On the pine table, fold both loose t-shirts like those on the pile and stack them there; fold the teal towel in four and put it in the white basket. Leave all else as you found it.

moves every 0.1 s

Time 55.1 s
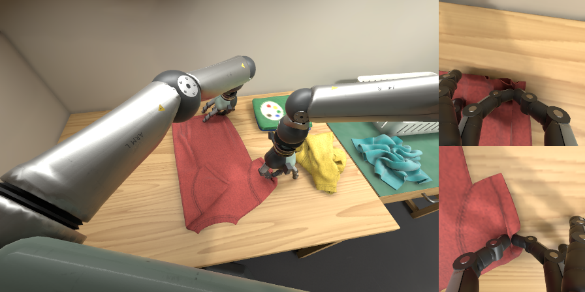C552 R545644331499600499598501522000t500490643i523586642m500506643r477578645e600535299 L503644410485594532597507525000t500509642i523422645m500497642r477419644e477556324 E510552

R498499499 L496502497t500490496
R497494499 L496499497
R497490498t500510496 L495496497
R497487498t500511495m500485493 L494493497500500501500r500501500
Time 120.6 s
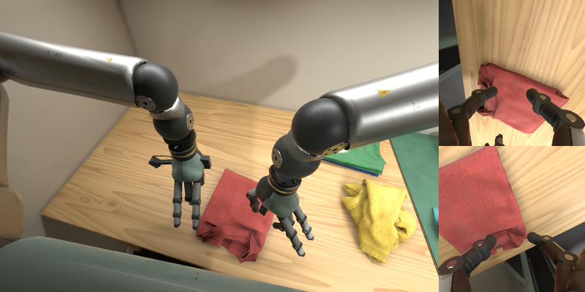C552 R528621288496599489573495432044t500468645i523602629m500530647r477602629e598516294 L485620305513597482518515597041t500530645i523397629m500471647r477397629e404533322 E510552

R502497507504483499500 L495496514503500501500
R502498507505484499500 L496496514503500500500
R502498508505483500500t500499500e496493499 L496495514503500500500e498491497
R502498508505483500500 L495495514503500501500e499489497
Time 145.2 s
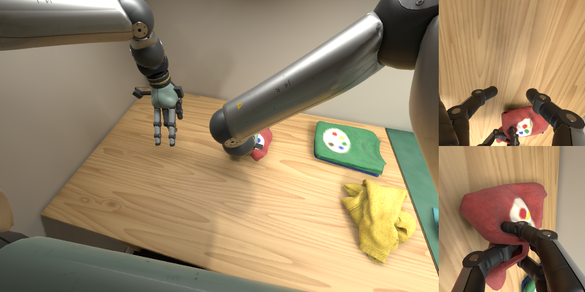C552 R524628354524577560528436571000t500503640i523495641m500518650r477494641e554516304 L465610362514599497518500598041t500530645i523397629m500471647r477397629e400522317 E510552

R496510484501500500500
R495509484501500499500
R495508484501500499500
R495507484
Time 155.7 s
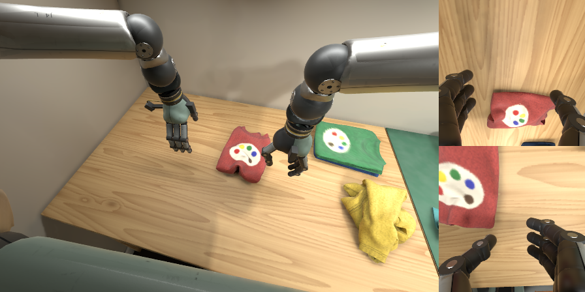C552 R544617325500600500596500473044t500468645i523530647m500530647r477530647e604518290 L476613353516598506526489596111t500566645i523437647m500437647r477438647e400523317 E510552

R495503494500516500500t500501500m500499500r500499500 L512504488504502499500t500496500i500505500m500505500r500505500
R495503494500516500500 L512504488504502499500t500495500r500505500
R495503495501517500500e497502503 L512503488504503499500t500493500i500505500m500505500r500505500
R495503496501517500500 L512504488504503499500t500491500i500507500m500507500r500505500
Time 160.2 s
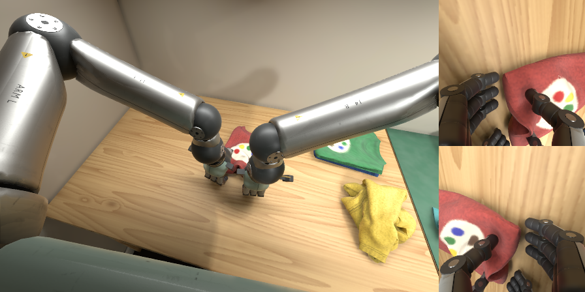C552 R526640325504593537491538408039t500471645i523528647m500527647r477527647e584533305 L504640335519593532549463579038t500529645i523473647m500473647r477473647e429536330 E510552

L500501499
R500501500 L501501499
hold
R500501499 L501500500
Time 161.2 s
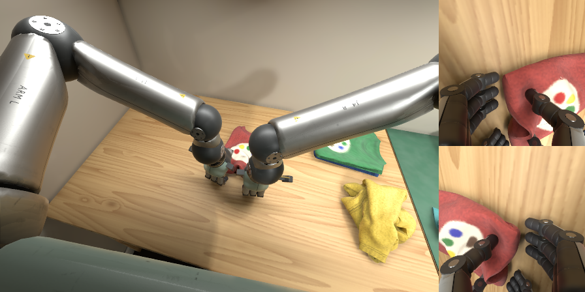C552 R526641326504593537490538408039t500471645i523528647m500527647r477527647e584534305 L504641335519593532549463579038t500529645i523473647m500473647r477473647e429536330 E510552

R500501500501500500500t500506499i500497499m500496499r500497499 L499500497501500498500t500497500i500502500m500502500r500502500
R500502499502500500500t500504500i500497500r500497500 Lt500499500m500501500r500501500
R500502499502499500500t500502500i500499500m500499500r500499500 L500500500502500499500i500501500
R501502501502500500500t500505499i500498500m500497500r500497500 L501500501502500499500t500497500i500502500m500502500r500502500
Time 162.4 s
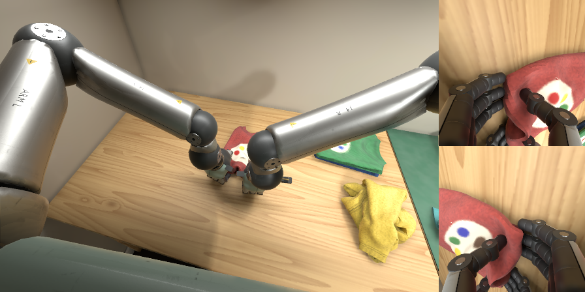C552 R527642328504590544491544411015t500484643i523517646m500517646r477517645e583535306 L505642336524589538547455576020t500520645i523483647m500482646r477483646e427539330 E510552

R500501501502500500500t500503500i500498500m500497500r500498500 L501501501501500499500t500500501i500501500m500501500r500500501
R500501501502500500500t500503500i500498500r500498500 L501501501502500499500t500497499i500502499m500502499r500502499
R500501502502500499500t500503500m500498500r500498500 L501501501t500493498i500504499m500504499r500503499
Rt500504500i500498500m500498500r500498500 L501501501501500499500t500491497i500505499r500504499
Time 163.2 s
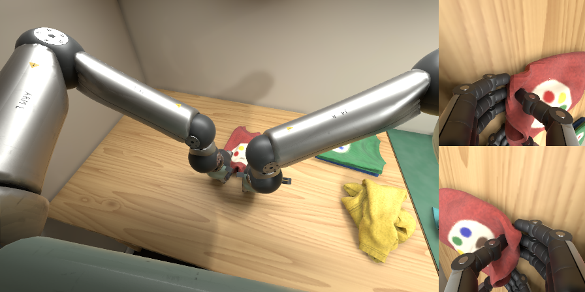C552 R527643329505587549491549413007t500488643i523513645m500512646r477513645e581536307 L505643338526587541545451575007t500513643i523489645m500488645r477488645e426541331 E510552

R500502499502500500500 L500501499502500499500i500502500
Rt500504499i500499500m500498500r500498500 Lt500496499r500502500
Ri500499500 Lt500495499i500502500m500502500
Ri500499500m500498500 L500501500
Rt500505499i500499500m500497500 Li500502500m500503500
Rt500505498 Lt500494498r500502500
Ri500499500r500499500
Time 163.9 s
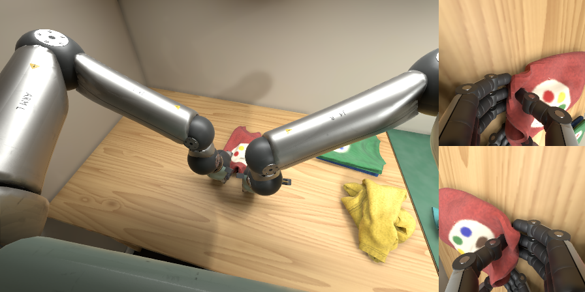C552 R527643329505587550491550414006t500488643i523511645m500512646r477511646e581536307 L505643338527587542545450574006t500513644i523491646m500489646r477490646e426541331 E510552

Rr500498500 Li500502499
R500500500t500505498i500499500 Li500503499m500503499r500502499
hold
R500501499i500499500
Rm500496499
hold
Rt500506498
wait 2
R501496500501502501500 L500496500500499499500
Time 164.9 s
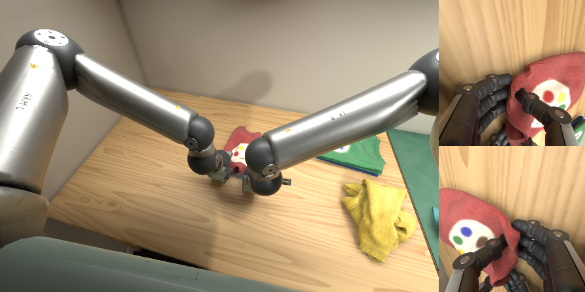C552 R527643329505587550491550414006t500488644i523510645m500512646r477510646e581536307 L505643338527586542545450574007t500513644i523492645m500489646r477491645e426541331 E510552

R502489500501506504500i500499500 L499488501499497498500
R503483500501508506500 L498482501499495497500
R504480499502508506500i500498500 L498480501499494497500t500494498
R503480499502508506500r500498499 L499480501498495497500
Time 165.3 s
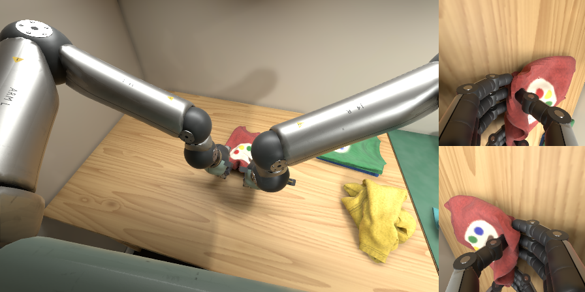C552 R528636329503586551477551417006t500489643i523510646m500512646r477510646e584533305 L504636338528586543537450578006t500512644i523492645m500488646r477491645e423538329 E510552

R503481500502509506500 L499479503499495497500m500504499
R503480501501506505500m500495499 L500479503499496498500
R504479502499503502500 L501478504
R504477504499501501500 L502478505499499501500r500502500e499484497
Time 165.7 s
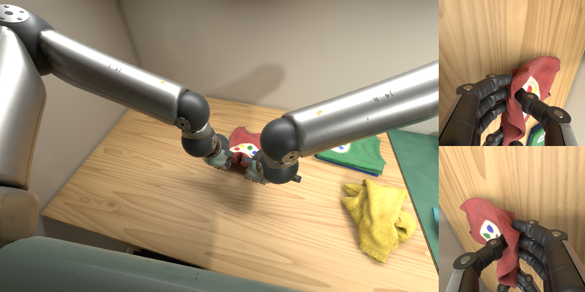C552 R529628330502586552468549419006t500489643i523509646m500512647r477510645e588527302 L505628340528586542532450580006t500512644i523492645m500488646r477491645e421532328 E510552

R504477505499500501500t500506498 L501477506t500494498e499482496
R505477506498500501500 L502476507e498483495
R505476507498500500500 L502476508499500501500m500505499
R505475509498500500500r500498500e512484488 L502475510
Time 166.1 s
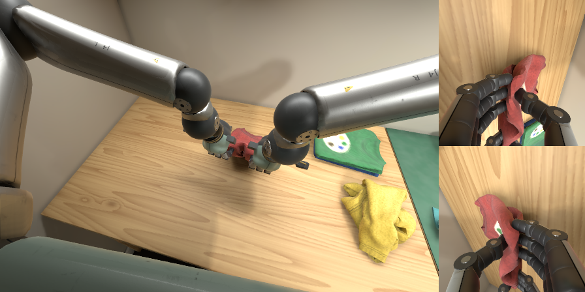C552 R531617333501587549468547418005t500489644i523509646m500512647r477510645e594521298 L505617344526587541533452581006t500512644i523492645m500488646r477490646e420525326 E510552

R505474510498500501500 L503474511499499500500r500503499
R505474510 L503474510i500502499
R505474510499500501500i500498499m500494498 L503474510499500501500t500494497
R505475509498500501500 L502474510
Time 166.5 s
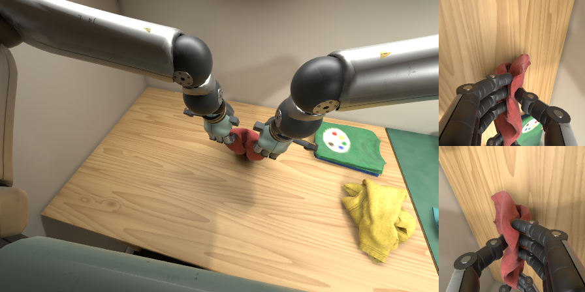C552 R534605338500588547467544417005t500489644i523509646m500512647r477510646e599515292 L507605349526588540533453582006t500512644i523492645m500488647r477491646e419519324 E510552

R505475509498500500500 L503474510500499501500
R504475510498500500500 L503475510499499501500i500502500
R504475509498500501500 L503476509
R504476509498500501500 L503477509e503487495
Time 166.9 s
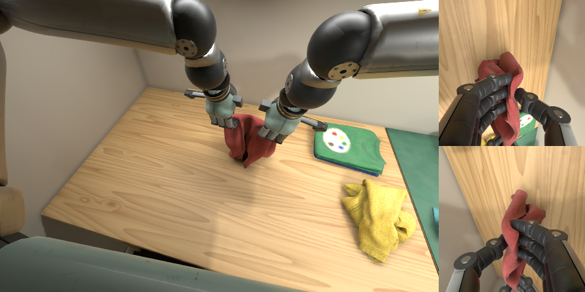C552 R536595343499590544467541415005t500489644i523509645m500512647r477510646e602511288 L508595354525589539533454583006t500512644i523492646m500488647r477491646e419514322 E510552

R504478509498500501500e500486492 L503477509500500501500
R504478509e497480489 L503477510499500501500
R504479509498500500500e496484491 L502479509
R503479509498500500500e497490495 L502480508
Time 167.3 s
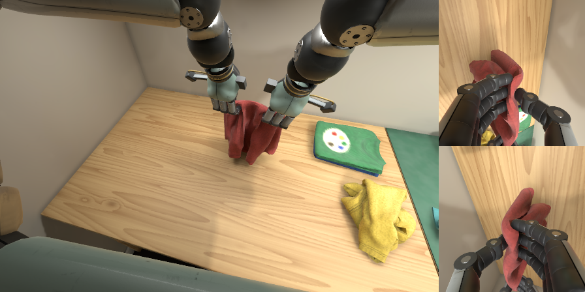C552 R538586347498591541466538414005t500489644i523509645m500512647r477510646e602504284 L509586358524589538534456583006t500512644i523492646m500488647r477491646e421509320 E510552

R503480508498501501500e498494497 L503480508500499501500
R503482507e499495497 L503481508499499501500
R503482507499500501500 L503482507
R503482507 L502482507m500506498
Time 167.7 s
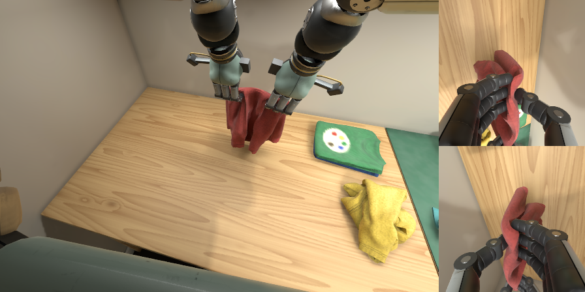C552 R539578351497592539465536413005t500489644i523509645m500512647r477510646e601501282 L510578362522590537533457584006t500512644i523492646m500488647r477491646e423505318 E510552

R502483507499500500500e495492497 L501482507500500500500
R501487504e494491497 L501487504e507491496
R501494501499500500500e497496499
L500498499500500500500
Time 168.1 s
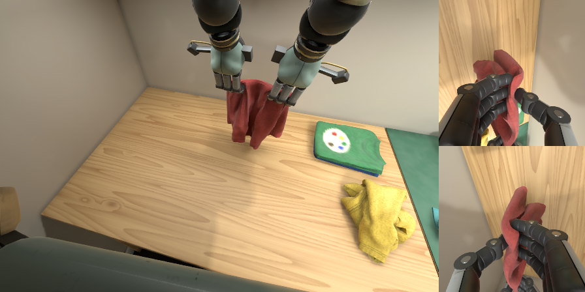C552 R540574353497593538465534413005t500489644i523509645m500512647r477510646e600498280 L511574364522590537534457584006t500512644i523492646m500488647r477491646e425502317 E510552

R500499499
hold
hold
hold
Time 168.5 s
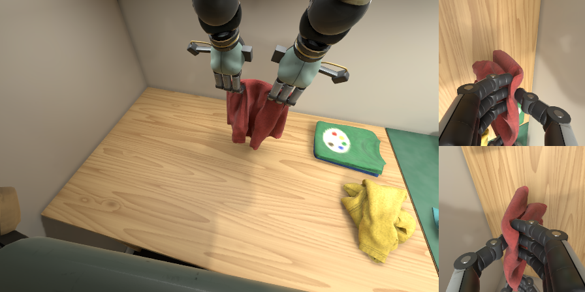C552 R539574353497593538465534413005t500489644i523509645m500512647r477510646e600498280 L511574364522590537534457584006t500512644i523492646m500488647r477491646e425502316 E510552

R499499498 L499499498
hold
L499499499
hold
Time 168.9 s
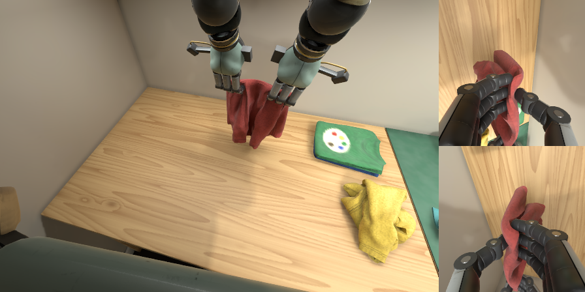C552 R539574352497593538465534413005t500489644i523509645m500512647r477510646e600498280 L511574364522590537534457584006t500512644i523492646m500488647r477491646e424502316 E510552

hold
hold
hold
hold
hold
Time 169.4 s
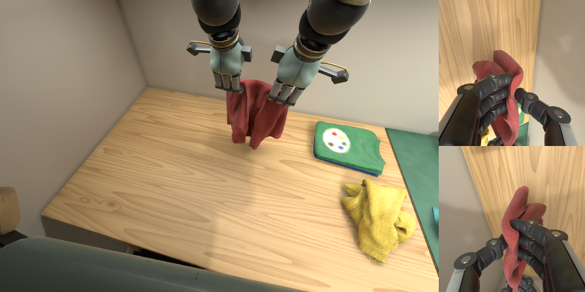C552 R539574352497593538465534413005t500489644i523509645m500512647r477510646e600498280 L511574364522590537534457584006t500512644i523492646m500488647r477491646e424502316 E510552

hold
hold
hold
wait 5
R501499499500501499500 L499499499500499501500
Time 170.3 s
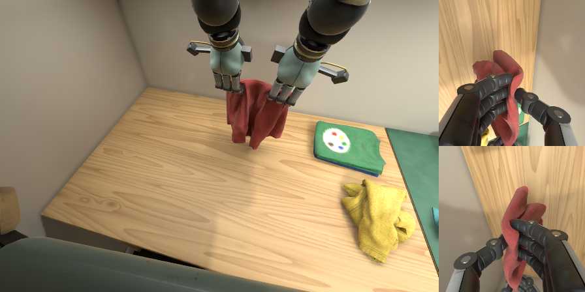C552 R539574352497593538465534413005t500489644i523509645m500512647r477510646e600498280 L511574364522590537534457584006t500512644i523492646m500488647r477491646e424502316 E510552

R502499498500501498500 L498499500501499502500
R503499498499501497500 L497498500501499502500
R503498498499502497500e490492500 L496498500501499502500
R503498498499502497500 L496499501501499502500
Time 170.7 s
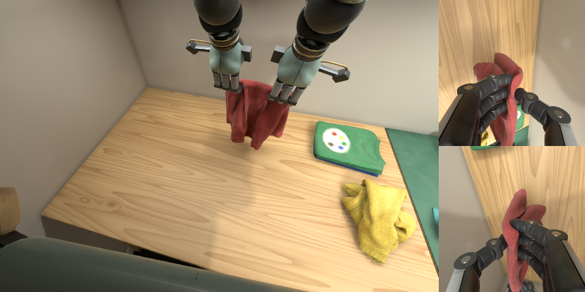C552 R540574352501593537465535413005t500489644i523509645m500512647r477510646e597496280 L510574364519590538534457584006t500512644i523492646m500488647r477491646e426501316 E510552

R503499498499501496500e489491499 L496499500501499502500e506493497
R504499498499501496500 L497499500501499502500e507490494
R504499497499501497500 L497498500501498502500e506492495
R503500498499501499500 L497499500e504497498
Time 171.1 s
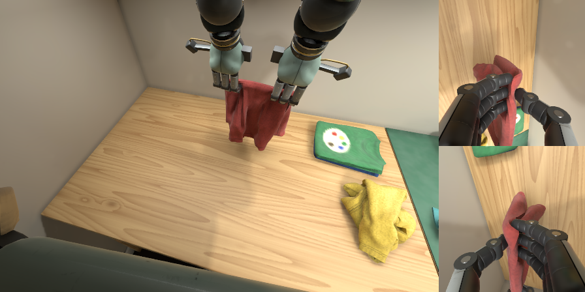C552 R542573352506594535465535413005t500489644i523509645m500512647r477510646e593493280 L509573365516590540533457584006t500512644i523492646m500488647r477490646e428498314 E510552

L498499500
hold
R501499498
hold
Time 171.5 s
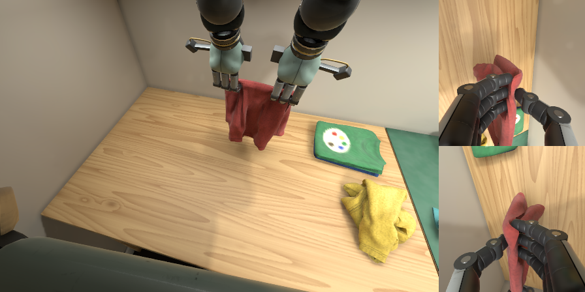C552 R542573352506594535465534413005t500489644i523509645m500512647r477510646e593493280 L509574365516590540533457584006t500512644i523492646m500488647r477490646e428497314 E510552

hold
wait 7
R501499498500500499500
R501499496 L498499497499500501500
R497496488e496491494 L494496489
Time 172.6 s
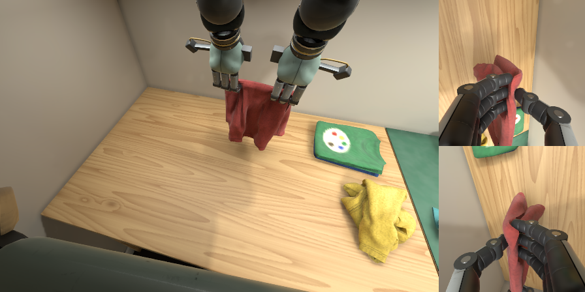C552 R541573352506594535465535413005t500489644i523509645m500512647r477510646e593493280 L509573365515591539534458584006t500512644i523492646m500488647r477490646e428497314 E510552

R495494482e494485489 L492494483
R498503489e496494497 L495503490
R504512504 L500511505
R509503519499500500500r500497499 L506503520
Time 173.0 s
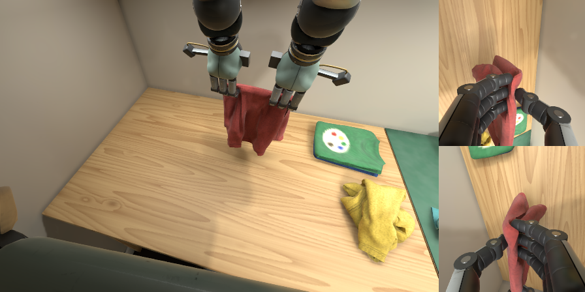C552 R541575349506593535466535413005t500489644i523509645m500512647r477510646e592491279 L508575362515591539534458584006t500512644i523492646m500488647r477490646e427498315 E510552

R512490524 L509489526
R506497510 L503496511
R499510491 L495509492
R493501479 L490501480
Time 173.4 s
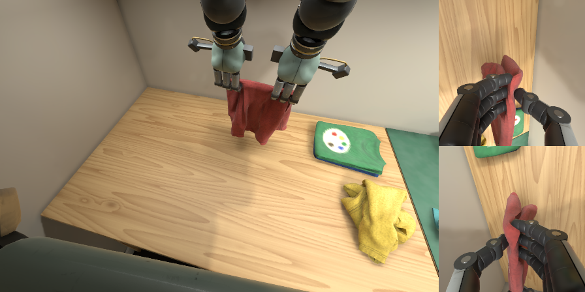C553 R542575353506594534466534412005t500489644i523509645m500512647r477510646e591492279 L509575366515591538534459584006t500512644i523492646m500488647r477490646e429498314 E510552

R493486478 L490486479
R499490492 L496490493
R505503507 L502503509
R506508511 L503507512
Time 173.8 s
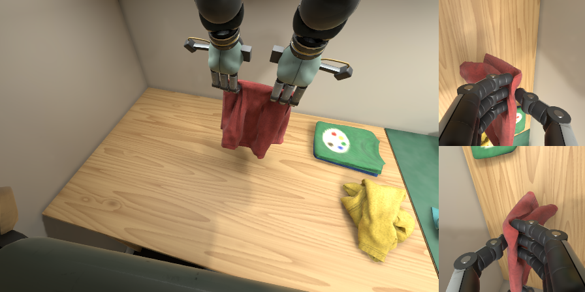C552 R541573351506594535466535413005t500489644i523509645m500512647r477510646e592491279 L509573364515591539534458584006t500512644i523492646m500488647r477490646e428498315 E510552

hold
hold
hold
L498498498
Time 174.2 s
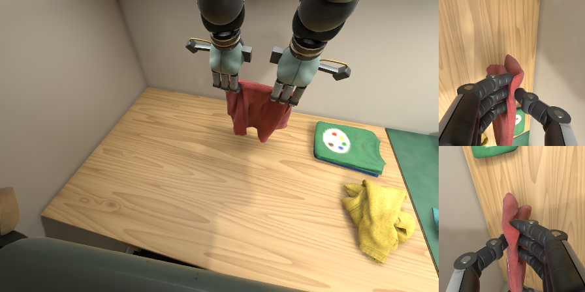C552 R541574352506594534466534413005t500489644i523509645m500512647r477510646e591491279 L509574365515591539534459584006t500512644i523492646m500488647r477490646e428498314 E510552

hold
R502500500
hold
hold
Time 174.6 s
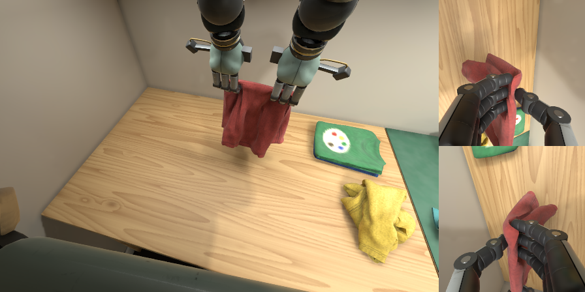C552 R541574352506594534466534413005t500489644i523509645m500512647r477510646e591491279 L509574365515591539534459584006t500512644i523492646m500488647r477490646e428498314 E510552

hold
hold
hold
hold
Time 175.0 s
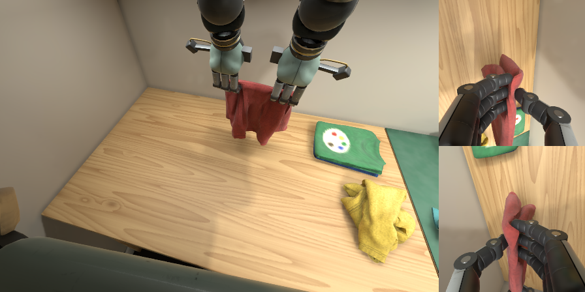C552 R541574352506594534466534413005t500489644i523509645m500512647r477510646e591491279 L509574365515591539534458584006t500512644i523492646m500488647r477490646e428498314 E510552

hold
hold
hold
hold
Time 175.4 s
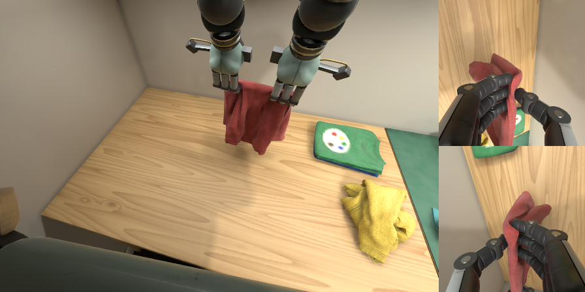C552 R541574352506594534466534413005t500489644i523509645m500512647r477510646e591491279 L509574365515591539534458584006t500512644i523492646m500488647r477490646e428498314 E510552

hold
hold
hold
hold
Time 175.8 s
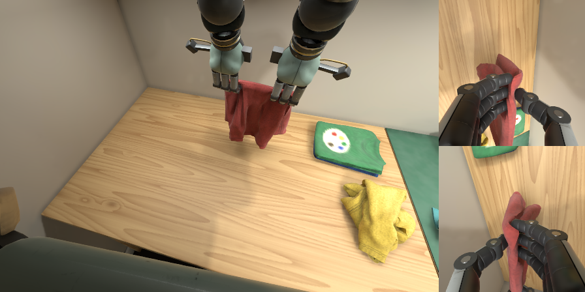C552 R541574352506594534466534413005t500489644i523509645m500512647r477510646e591491279 L509574365515591539534459584006t500512644i523492646m500488647r477490646e428498314 E510552

hold
hold
hold
hold
